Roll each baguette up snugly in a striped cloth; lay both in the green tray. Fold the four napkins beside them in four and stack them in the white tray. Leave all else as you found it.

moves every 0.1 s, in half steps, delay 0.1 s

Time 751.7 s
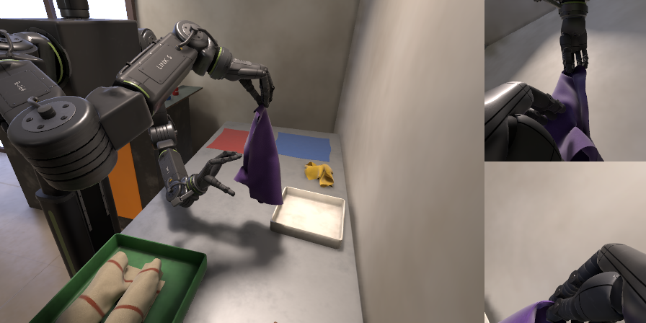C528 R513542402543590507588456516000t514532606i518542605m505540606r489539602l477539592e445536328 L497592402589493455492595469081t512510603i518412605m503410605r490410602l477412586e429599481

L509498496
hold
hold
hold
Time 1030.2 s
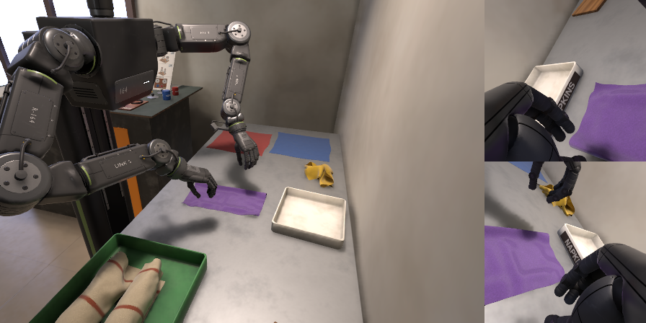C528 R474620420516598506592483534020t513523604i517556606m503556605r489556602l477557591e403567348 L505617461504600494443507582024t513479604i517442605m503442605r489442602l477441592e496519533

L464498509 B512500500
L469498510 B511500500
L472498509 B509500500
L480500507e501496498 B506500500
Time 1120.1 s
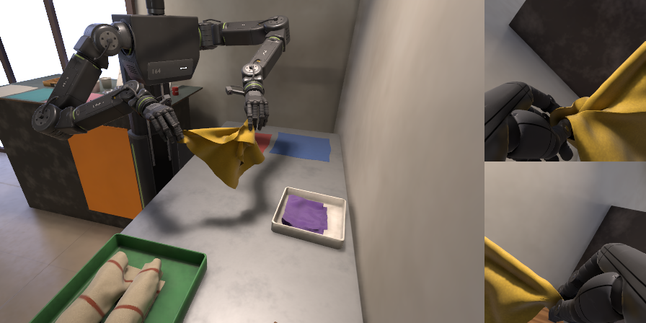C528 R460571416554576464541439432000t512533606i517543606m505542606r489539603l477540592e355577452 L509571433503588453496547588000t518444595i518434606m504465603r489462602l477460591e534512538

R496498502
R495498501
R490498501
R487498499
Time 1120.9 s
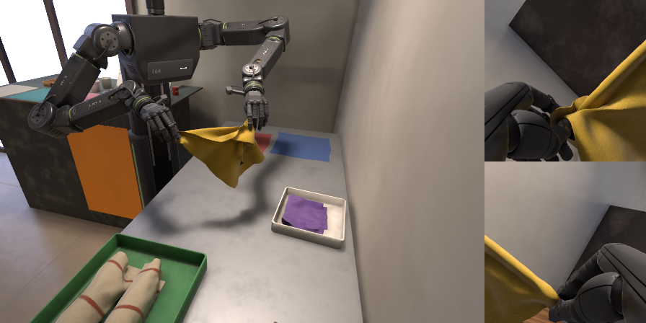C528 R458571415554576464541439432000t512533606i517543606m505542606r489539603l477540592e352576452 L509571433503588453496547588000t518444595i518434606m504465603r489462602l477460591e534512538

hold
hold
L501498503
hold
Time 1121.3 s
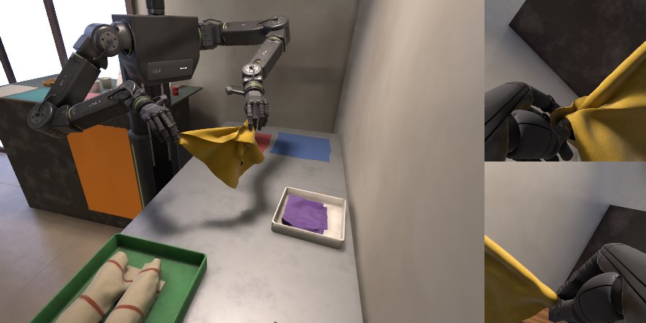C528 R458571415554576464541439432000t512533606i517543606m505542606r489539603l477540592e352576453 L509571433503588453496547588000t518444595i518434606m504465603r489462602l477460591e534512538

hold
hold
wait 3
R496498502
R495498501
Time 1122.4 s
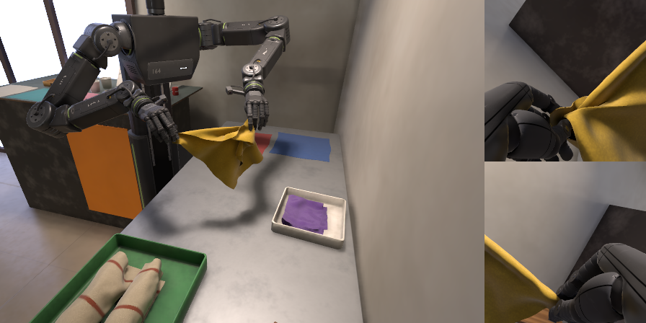C528 R457571415554576464541439432000t512533606i517543606m505542606r489539603l477540592e351575453 L509571433503588453496547588000t518444595i518434606m504465603r489462602l477460591e534512538

hold
Li500503500
hold
hold
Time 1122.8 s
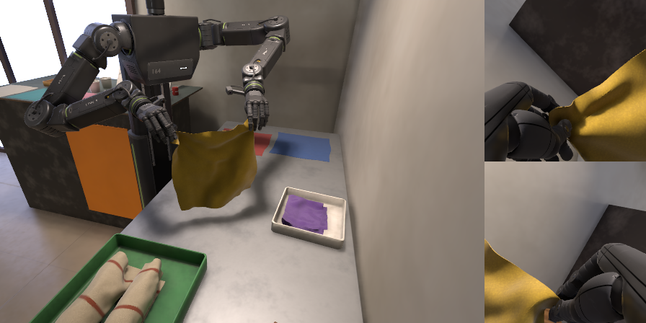C528 R456571414554576464541439432000t512533606i517543606m505542606r489539603l477540592e350575453 L509571433503588453496547588000t518444595i518435606m504465603r489462602l477460591e534512538

hold
hold
R497498501
R493498500
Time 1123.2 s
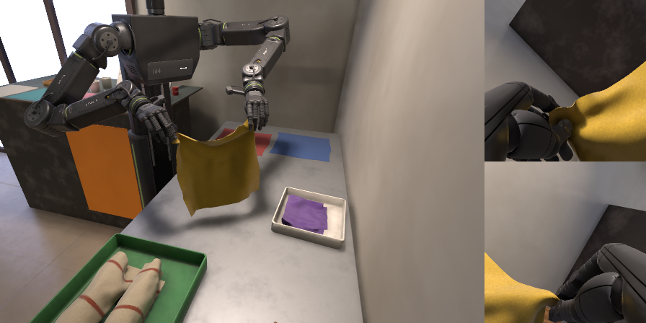C528 R456571414554576464541439432000t512533606i517543606m505542606r489539603l477540592e350575453 L509571433503588453496547588000t518444595i518435606m504465603r489462602l477460591e534512538

R491500499
R491500499
R493500500
hold
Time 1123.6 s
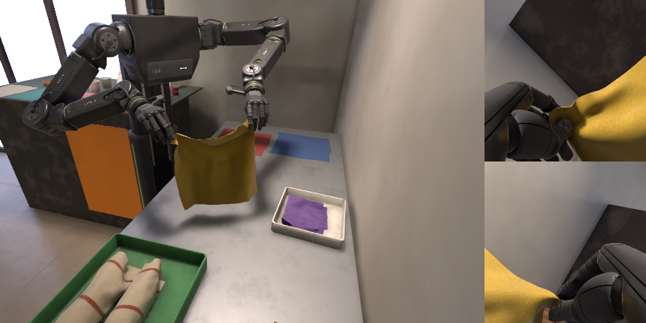C528 R455571414554576464541439432000t512533606i517543606m505542606r489539603l477540592e349574453 L509571433503588453496547588000t518444595i518435606m504465603r489462602l477460591e534512538

hold
hold
hold
R497498501
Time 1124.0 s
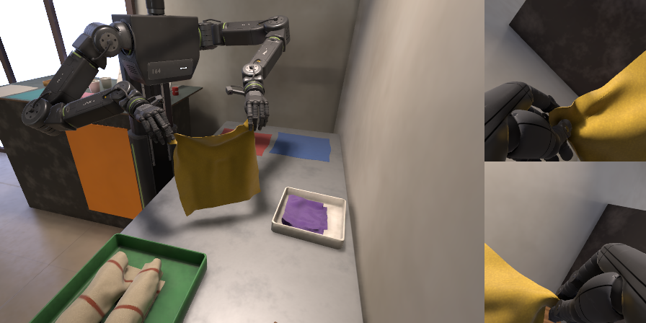C528 R454571414554576464541439432000t512533606i517543606m505542606r489539603l477540592e348574453 L509571433503588453496547588000t518444595i518435606m504465603r489462602l477460591e534512538

R495498501
R493498500
R491498499
R493498500
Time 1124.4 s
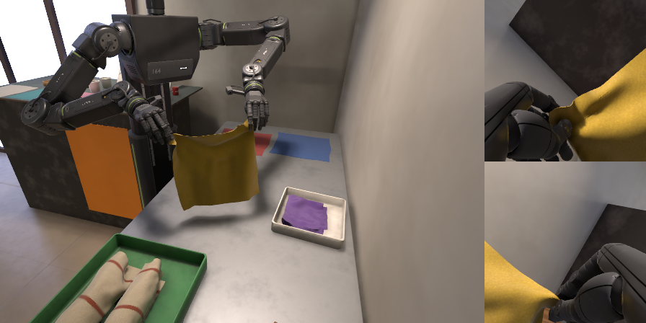C528 R454571413554576464541439432000t512533606i517543606m505542606r489539603l477540592e348573453 L509571433503588453496547588000t518444595i518435606m504465603r489462602l477460591e534512538

R493498500
hold
hold
hold
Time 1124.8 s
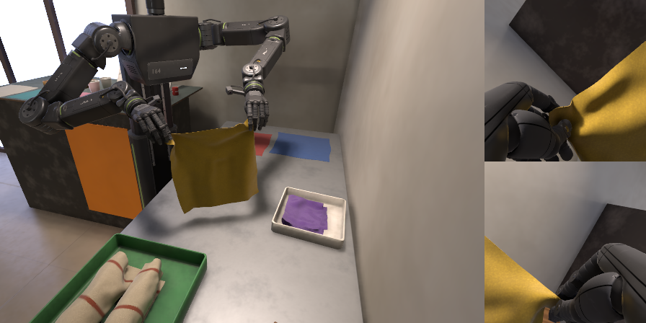C528 R453571413554576464541439432000t512533606i517543606m505542606r489539603l477540592e346572453 L509571433503588453496547588000t518444595i518435606m504465603r489462602l477460591e534512538

hold
hold
hold
hold
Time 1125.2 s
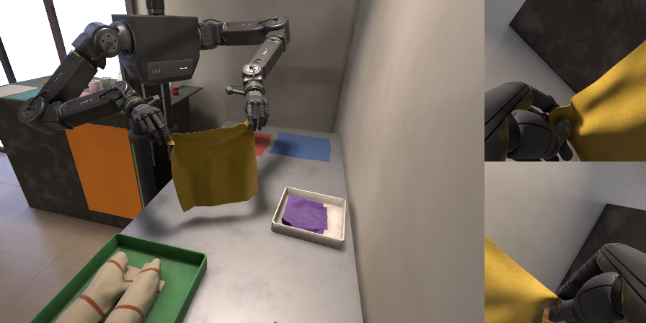C528 R453571413554576464541439432000t512533606i517543606m505542606r489539603l477540592e346572453 L509571433503588453496547588000t518444595i518435606m504465603r489462602l477460591e534512538

hold
hold
hold
hold
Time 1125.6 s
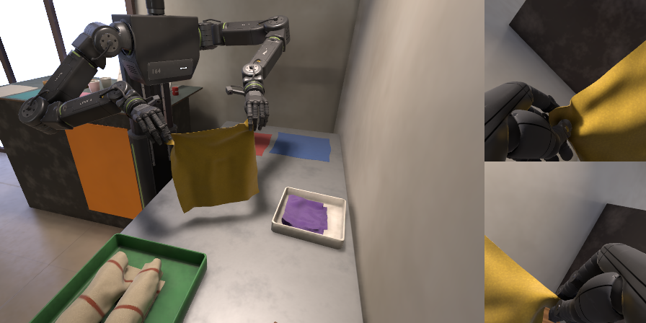C528 R453571413554576464541439432000t512533606i517543606m505542606r489539603l477540592e346572453 L509571433503588453496547588000t518444595i518435606m504465603r489462602l477460591e534512538

hold
Li500504499
hold
hold
Li500504499
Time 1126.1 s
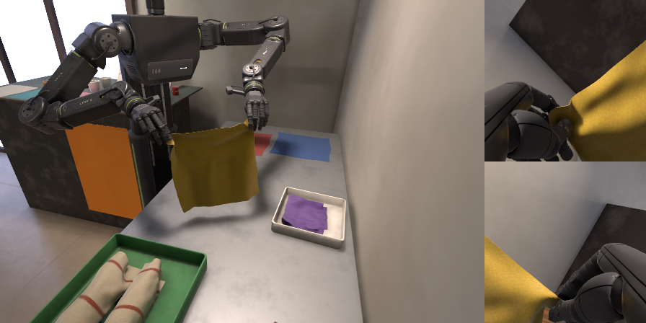C528 R453571413554576464541439432000t512533606i517543606m505542606r489539603l477540592e346572453 L509571433503588453496547588000t518444595i518436606m504465603r489462602l477460591e534512538

hold
Li500504500
R502498501 L502500501
R505500499499502502500 L505502499500498500500
R512500495498504503500 L513506494500496500500
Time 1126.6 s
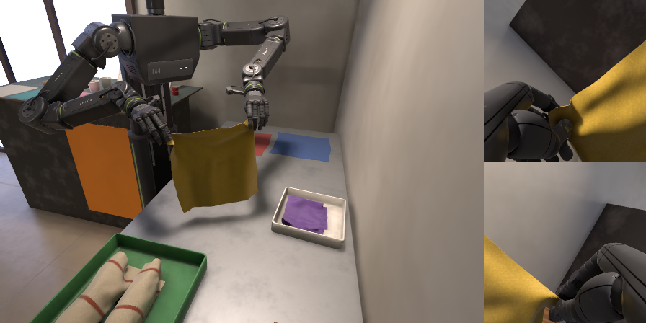C528 R453571413554576464541439432000t512533606i517543606m505542606r489539603l477540592e346572453 L509571433503588453496547588000t518444595i518436606m504465603r489462602l477460591e534512538

R521502492497508505500e537516489 L522510487500494500500
R528504491496510507500e548524489 L528514484500494500500
R532510493496512507500e557530494 L532520484500494500500
R530516501496512507500e554534504 L530528492500494500500
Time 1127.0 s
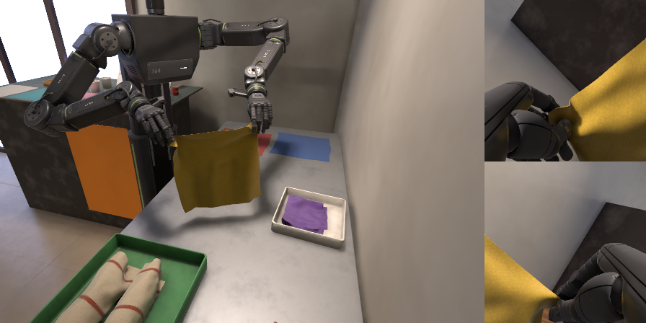C528 R456572411551577461540439432000t512533606i517543606m505542606r489539603l477540592e352575452 L512572431504588453493547588000t518444595i518436606m504465603r489462602l477460591e533514536

R523522511494512506500e543532514 L521534503500494500500
R513528526497508505500e528528523 L512536519500494500500
R499534541498506503500e508524533 L499538537e508528518
R489536554501502503500e493522540 L489538549
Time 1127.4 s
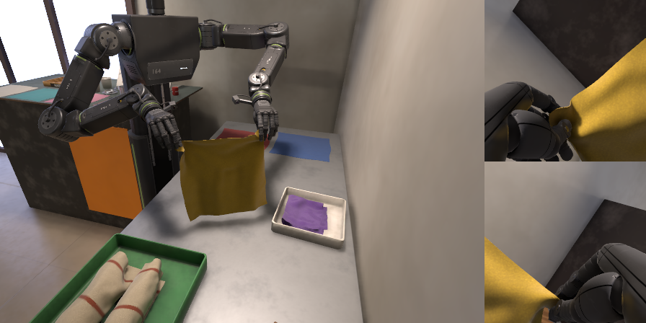C528 R460575412545578456537439430000t512533606i517543606m505542606r489539603l477540592e359580454 L516578431505588454490547588000t518444595i518436606m504465603r489462602l477460591e534518536

R482536562e484518544 L483538560503498499500
R479536564503500502500 L479538564504500500500
R478536566505500503500 L478536566506500501500
R479538567505500503500 L478536566506500501500
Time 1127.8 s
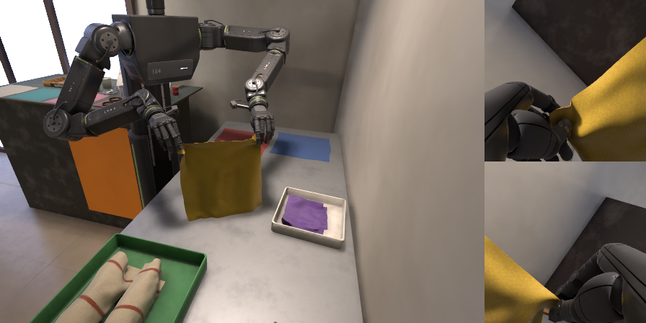C528 R457581421544578456537439430000t512533606i517543606m505542606r489539603l477540592e356583461 L514584439506589455489546588000t518444595i518436606m504465603r489462602l477460591e536522542

R479538567507500504500 L478538566506500501500
R479540564507500504500 L478542566506500501500
R480542562509500505500 L479544564509500501500e505520531
R481546561509500505500 L480546562509500501500e504516525
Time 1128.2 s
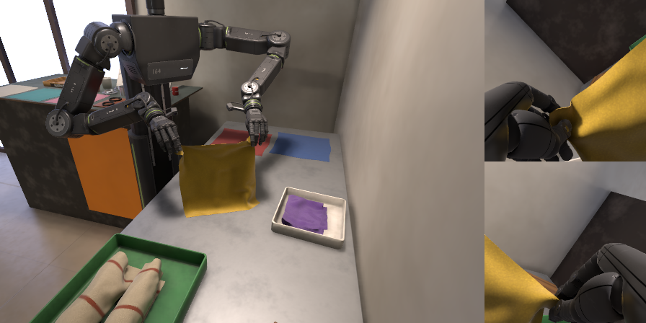C528 R454588432542581459539443428000t512533606i517543606m505542606r489539603l477540592e352585469 L511591450505590458489543590000t518444595i518436606m504465603r489462602l477460591e537526549

R481546561510500506500 L479546560509500501500
R479548560510500506500e480500537 L479548560509500501500
R479546560511500504500e480496537 L482546559511500502500
R479548560511500504500e480496537 L479548560511500502500
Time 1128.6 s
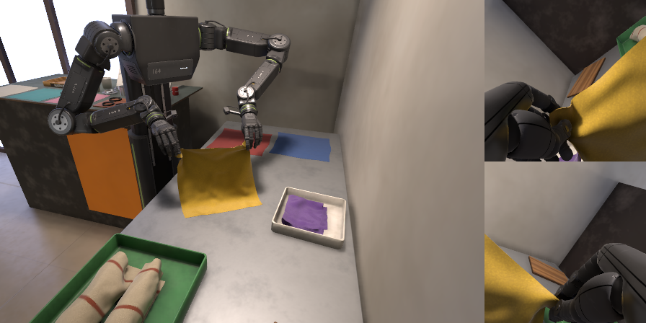C528 R451596442539584463540448425000t512533606i517543606m505542606r489539603l477540592e349586477 L507599461505592462488538592000t518444595i518436606m504465603r489462602l477460591e538529553

R482548559510500506500e484496539 L480548558511500502500
R483550557512500507500e486498536 L480550558511500502500
R482552554514500508500 L482552554511500502500
R482556550517500507500 L481556552512502503500
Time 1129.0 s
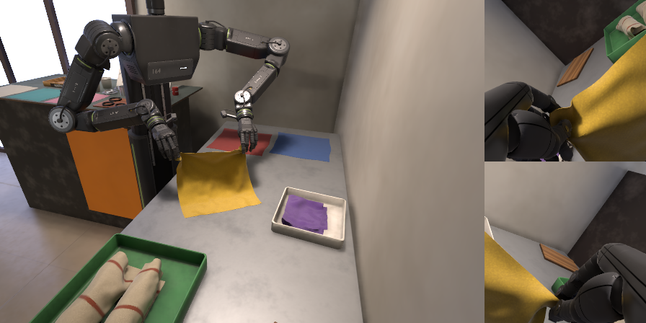C528 R448604452537587468542454422000t512533606i517543606m505542606r489539603l477540592e346585483 L504607470505594468488533594000t518444595i518436606m504465603r489462602l477460591e538533557

R483558548517500510500 L483558548512502503500e493534519
R485558545518500508500 L483558545515500502500e493536519
R486558543517500510500 L485558542515500502500e492534514
R487552539516500509500 L487552539513500501500e493528508
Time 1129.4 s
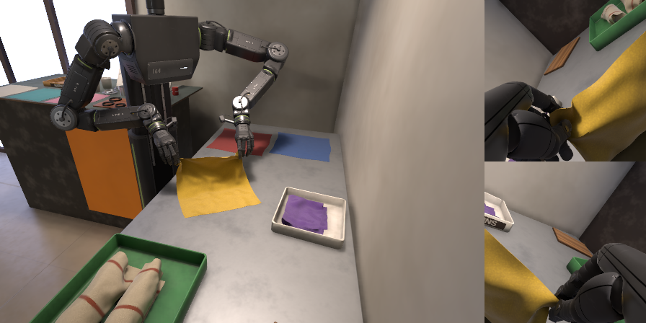C528 R445614460532592477544464418000t512533606i517543606m506542606r489539603l477540592e344584488 L501617479503597474488526596000t518444595i518436606m504465603r489462602l477460591e537538561

R488546532514500508500 L488546532511500502500e495520501
R490536524513500505500 L490536524509500501500
R492526518510500503500 L492526518
R496514511 L495516513
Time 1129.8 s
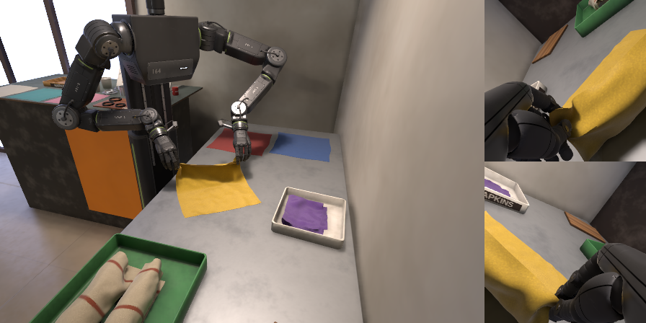C528 R443622466528595484545473415000t512534606i517544606m506542606r489539603l477540592e344585491 L500625485502598481488519597000t518444595i518436606m504465603r489462602l477460591e536543562

R496506507503500502500
R498502503 L498502503
hold
hold
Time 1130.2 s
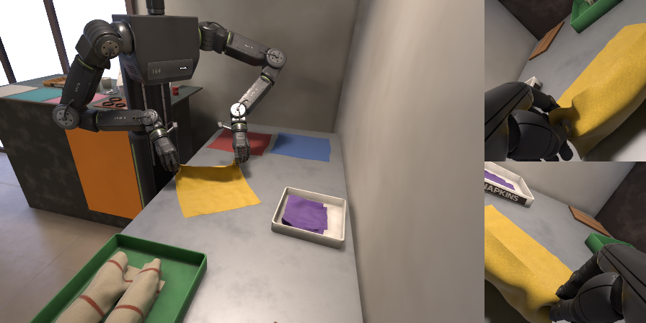C528 R442624468527596487545476414000t512534606i517544606m506542606r489539603l477540592e344585492 L499627486502598482488518598000t518444595i518436606m504465603r489462602l477460591e536544562

hold
hold
hold
L498500499
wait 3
R498498499 L498496499
R499496495 L500494496502500501500
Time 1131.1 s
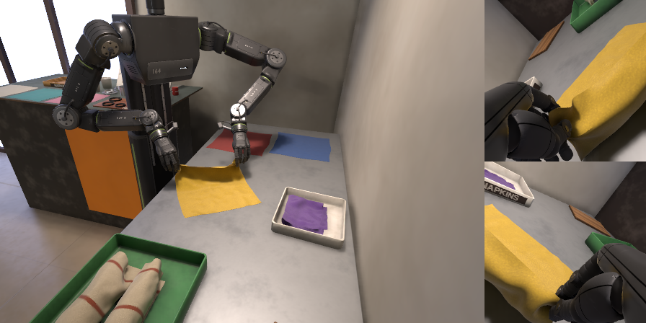C528 R442624468526596487545476414000t512534606i517544606m506542606r489539603l477540592e344585491 L499628486502598482488518598000t518444595i518436606m504465603r489462602l477460591e536544562

R501492491502500501500 L502492492503500499500
R500490488503500502500 L506490490504500500500
R501490487 L507490488504500500500
R499490486503500502500 L507488488504500500500
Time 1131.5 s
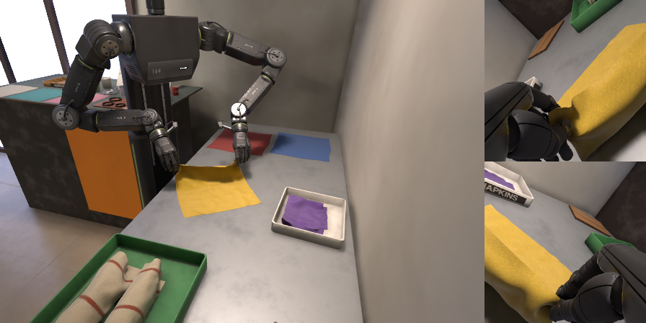C528 R443624466526596488546477414000t512534606i517544606m506542606r489539603l477540592e344585490 L500627485502599484488516598000t518444595i518436606m504465603r489462602l477460591e536543560

R500490488 L503490490e501496498
R499492490 L502492492e501500503
Le498506503
hold
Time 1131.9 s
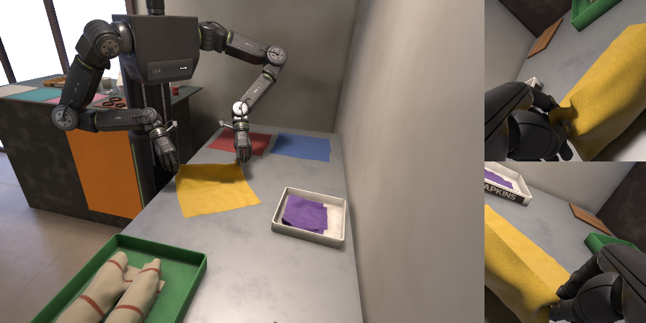C528 R443622464525596490546479414000t512534606i517544606m506542606r489539603l477540592e345585488 L501625483502599486488514598000t518444595i518436606m504465603r489462602l477460591e536541559

L500498500
hold
hold
R499498497 L501498498
R500498493 L501498494
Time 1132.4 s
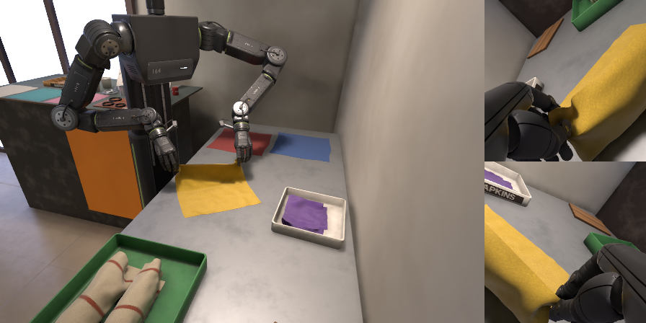C528 R443622464525596490546479414000t512534606i517544606m506542606r489539603l477540592e345585488 L501625482502599486488514598000t518444595i518436606m504465603r489462602l477460591e536541560

R501498487 L504500489
R501500482 L506500485
R501500482 L506498485
R501500487 L505498487
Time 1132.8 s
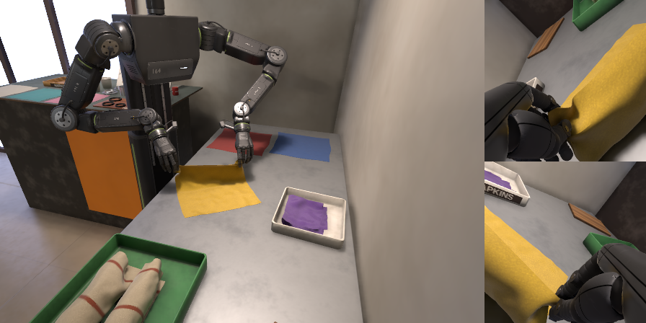C528 R443622461525596490546479414000t512534606i517544606m506542606r489539603l477540592e345585487 L502625480502599486488514598000t518444595i518436606m504465603r489462602l477460591e536541558

R500498493
hold
hold
hold
R499500497 L501498498
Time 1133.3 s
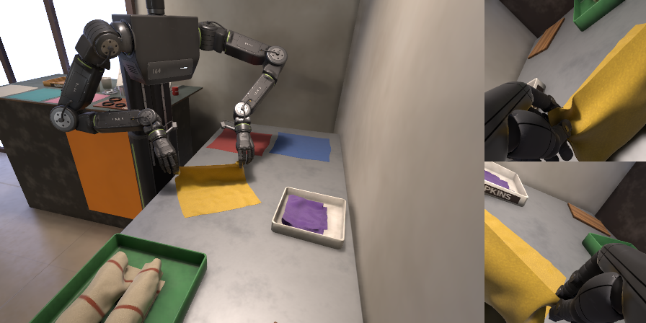C528 R443622460525596490546479414000t512534606i517544606m506542606r489539603l477540592e345585486 L503625479502599486488514598000t518444595i518436606m504465603r489462602l477460591e536541557

R500500493 L503500495
R501500487 L506498490
R500498484 L507498483
R500498484 L507498483
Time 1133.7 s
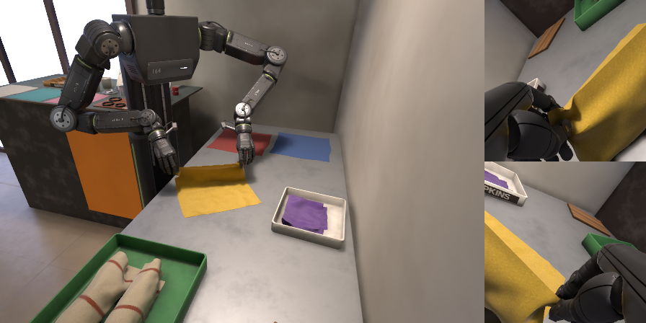C528 R444622458525596489546479414000t512534606i517544606m506542606r489539603l477540592e346585485 L503625478502599486488514598000t518444595i518436606m504465603r489462602l477460591e536541557

R499498486 L505500487
hold
hold
hold
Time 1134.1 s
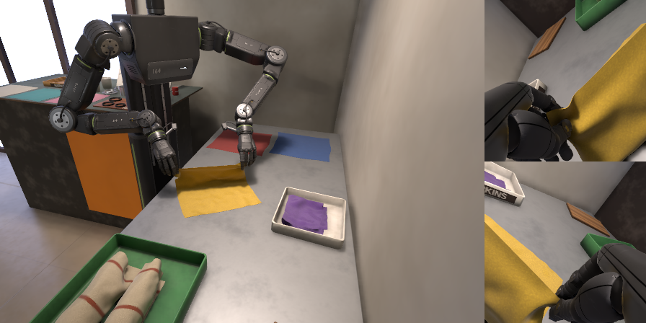C528 R444622456525596490546479414000t512534606i517544606m506542606r489539603l477540592e346585483 L504625476502599486488514598000t518444595i518436606m504465603r489462602l477460591e536541555

hold
R501500498502500501500 L501498498502500501500
R503500495 L503498495
R507500488502500504500 L506498490504498500500
R509500480503502506500e520508477 L509500484506496501500
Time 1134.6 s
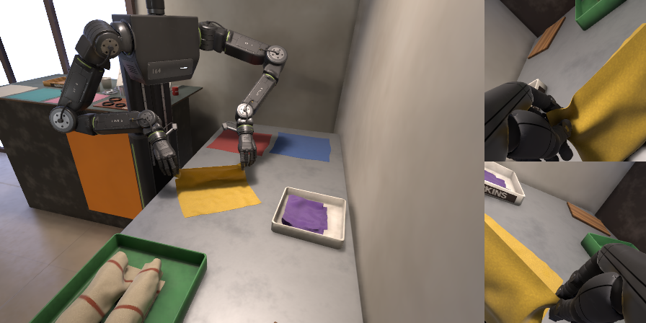C528 R445622455524596490546480413000t512534606i517544606m506542606r489539603l477540592e347585483 L505625475501599486488514598000t518444595i518436606m504465603r489462602l477460591e536540554

R515500474505504508500 L513500478509496501500
R519500467506504510500 L516500472509496501500
R522502462507504511500 L518502469511496502500
R522502459508504510500 L520502466511496502500
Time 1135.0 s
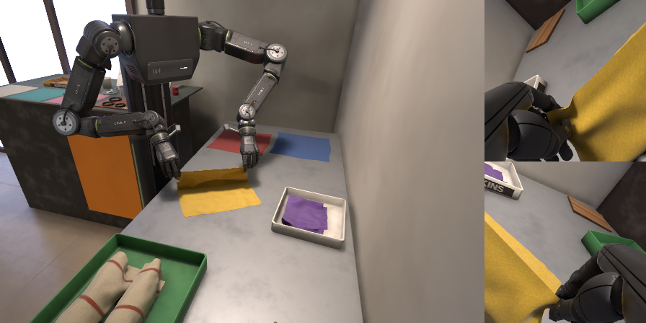C528 R447622451519598492545484412000t512534606i517544606m506542606r489539603l477540592e351587479 L507625471501600491486509599000t518444595i518436606m504465603r489462602l477460591e536538550

R522506459508504510500 L520504466511498502500
R520508458508502510500 L519506465512498500500
R520512458509502508500 L518510466512498500500e486488452
R520514458510502506500 L516512465512500500500e484498456
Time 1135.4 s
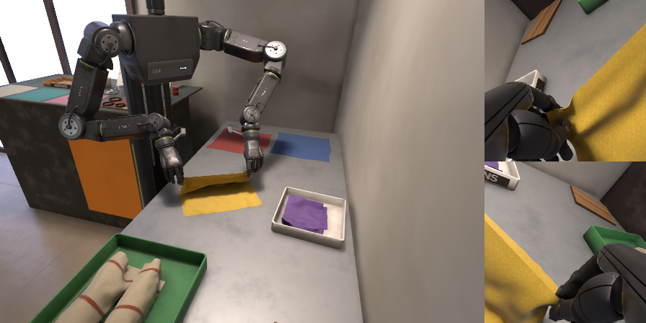C528 R451624444513599497544491411000t512534606i517544606m506542606r489539603l477540592e358589475 L510627465500600498485502599000t518444595i518436606m504465603r489462602l477460591e534535542

R518518457509500505500 L515514467511500502500e483508462
R517520459509500505500 L515516467511500502500e482510464
R514522460511500504500 L514518469511500502500e480510463
R513524461511500504500 L511520469511500502500e478512459
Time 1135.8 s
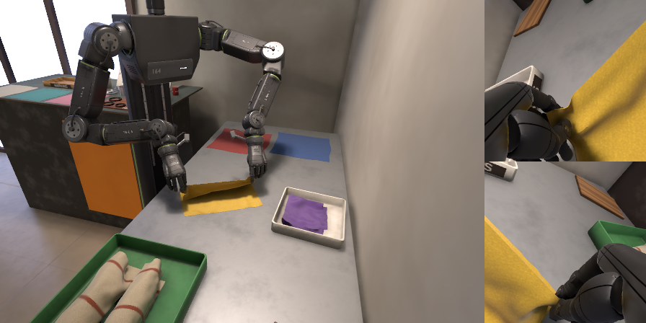C528 R454627437510599503544498410000t512534606i517544606m506542606r489539603l477540592e364590470 L513629460499600505485495599000t518444595i518436606m504465603r489462602l477460591e531535535

R511526465511500504500 L510520471512500500500e476512458
R511528469511500504500 L509520473512498500500e473510459
R509524473511500504500 L509518477511498502500e476512462
R507520476509500505500 L507516481508500502500e478512471
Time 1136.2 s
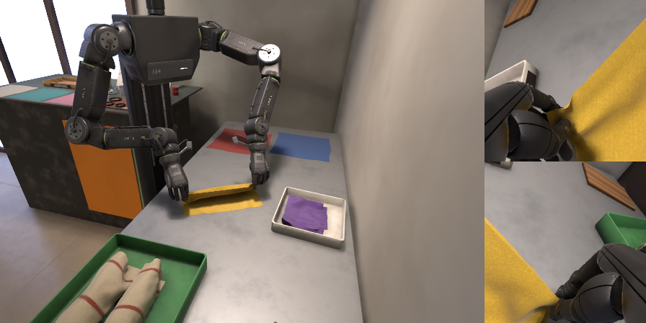C528 R456632431507599510544506410000t512534606i517543606m506542606r489539603l477540592e368590466 L515633455498599512484488598000t518444595i518436606m504465603r489462602l477460591e528537528

R505514484507500504500 L504512486504500500500e483514481
R503508490 L502508492503500499500e488514488
Le494510494
R500502500 L500500500
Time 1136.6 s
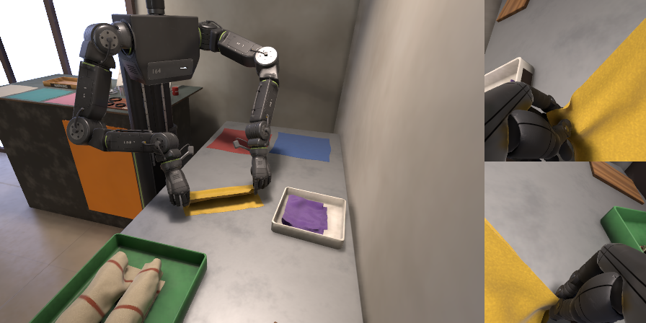C528 R457635428505599514544510411000t512534606i517543606m506542606r489539603l477540592e371589464 L516635452497599515484485598000t518444595i518436606m504465603r489462602l477460591e525539525

hold
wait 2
R500500500 L499500502
R500502500502500501500 L500502500502500501500e497512501
R501504498 L499504497e495516501
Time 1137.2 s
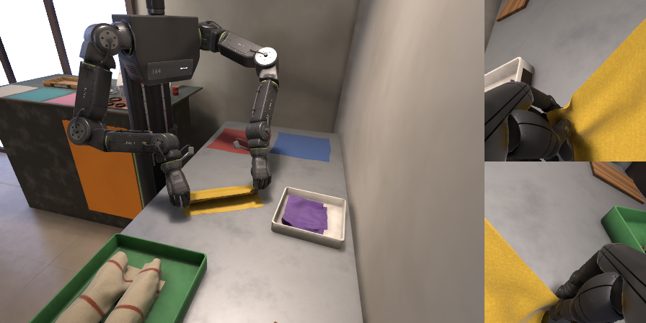C528 R458635428505599514544510411000t512534606i517543606m506542606r489539603l477540592e371590464 L516636452498599515484485598000t518444595i518436606m504465603r489462602l477460591e525539524

R500506496503500502500 L500506496504500500500e492518498
R503510495503500502500 L500510496504500500500
R504512493505500503500 L501512494504500500500
R504514493506500501500 L502512492504500500500
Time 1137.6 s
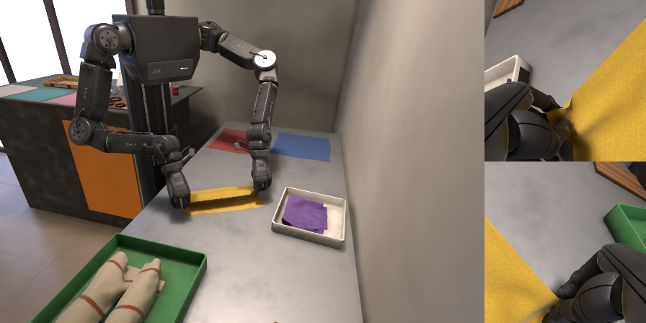C528 R458637427504599516544513411000t512534606i517543606m506542606r489539603l477540592e372590463 L516637451497598518484482597000t518444595i518436606m504465603r489462602l477460591e524542524

R505514491506500501500 L503512490504500500500
R504514493 L502510492504500500500
R503510495503500502500 L501508494504500500500
R502508497 L500506496e489520496
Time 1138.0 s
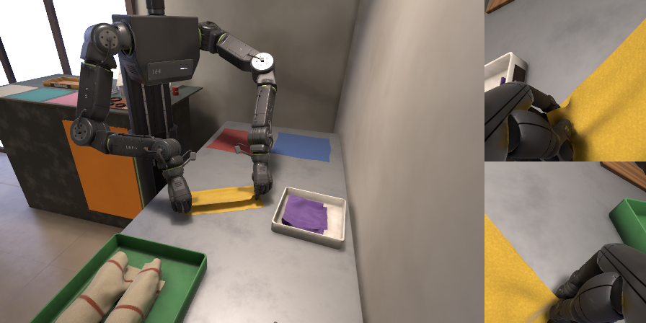C528 R459639426503598519544516411000t512534606i517543606m506542606r489539603l477540592e375590462 L517639449496598520485479597000t518444595i518436606m504465603r489462602l477460591e521544522

R501504498 L499504497503500499500e490520501
hold
hold
hold
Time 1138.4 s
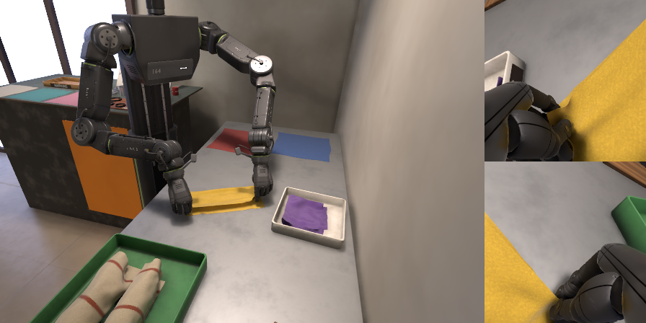C528 R459640425502598520543517412000t512534606i517543606m506542606r489539603l477540592e376589462 L517640449497597522485478596000t518444595i518436606m504465603r489462602l477460591e520547521

hold
Rt503526489i499486494m499493496r500501500l500501500 Lt494533510i500514499m499481502r500487500l499489501
Rt502511495i500497498m498501498r500507500l499506500 Lt493548509i500510499m498473502r499480501l499480501
Rt500494499i499509500m498511499r499515500l499514501 Lt493552505i499505499m497469500r500480501l500481500
Rt500488499i497513500m498511499r500516500l500514500 Lt497525500i499495500m498482499r501489500l501490500
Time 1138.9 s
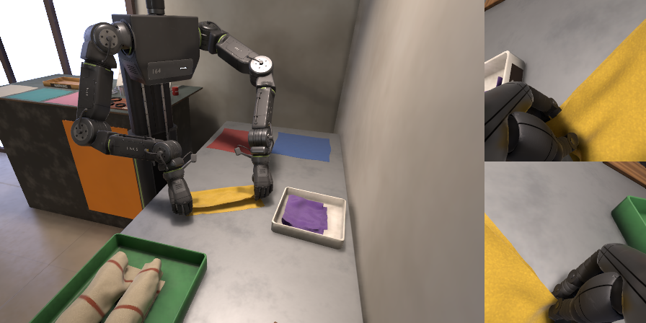C528 R459640425502598520543517412000t513534606i521542605m505544606r489540602l477542592e376589462 L517640449497597522485478596008t514468604i518446605m504450604r489451602l476450592e519547521

Rt501485499i498514499m499512499 Lt500500499i500494500m500497500r501495499l501494499
Rt500490500i499508500m500506500r501506500l501505499 Lt501489501m501505502
Rt500497500i500503500m500502500l500504500 Li500498500r500499500
Rr500501500l500503500 Lt501495500l500499500
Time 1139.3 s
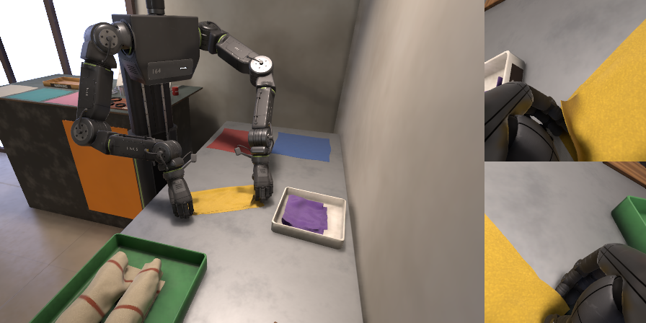C528 R459640425502598520543517412023t513522604i517557605m503557605r489556602l477556592e376589462 L517640449497597522485478596037t512487604i518441605m502436605r489439602l477438592e519547521

Lm501501500
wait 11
L500498504
hold
hold
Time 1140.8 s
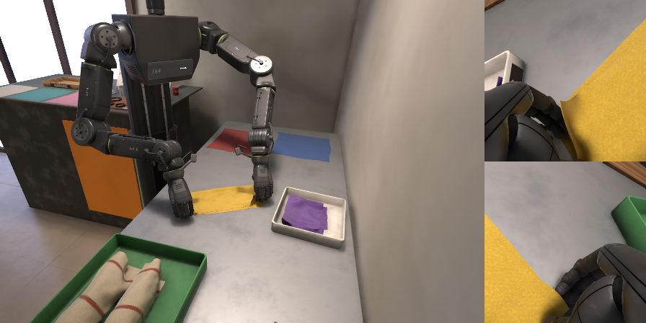C528 R459640425502598520543517412023t513522605i518557605m503557605r490557602l477559592e376589462 L517640449497597522485478596030t513482604i517440605m504439605r489439602l477437592e520547521

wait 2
R500498500 L500496500
R501496498 L502496497497500501500
R499494497 L501494494
R500492496498500499500 L503492490496500500500
